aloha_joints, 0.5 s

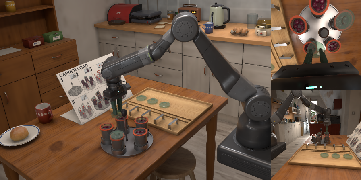R joints -32 48 63 0 70 32, 609 264 897, 0 -1 -100, 0 100 -1, 23. Torso joints 392. Base. Camera -292 1112 1536, 62 -68 -40, -76 -65 -8
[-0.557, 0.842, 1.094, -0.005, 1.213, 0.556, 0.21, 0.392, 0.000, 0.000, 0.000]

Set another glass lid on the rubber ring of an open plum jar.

[-0.649, 0.945, 0.932, 0.000, 1.267, 0.646, 0.00, 0.392, 0.000, 0.000, 0.000]
